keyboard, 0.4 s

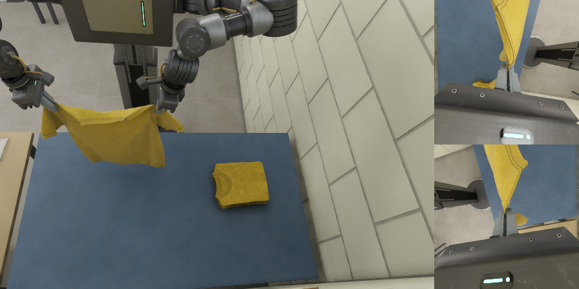R -369 785 492, 31 95 2, 7 0 -100, 3. L -65 786 514, -30 95 -3, -7 1 100, 3. Base. Camera 2075, 13 88 45, 99 -15 0

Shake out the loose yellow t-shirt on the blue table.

R> z3 L> d1 z2
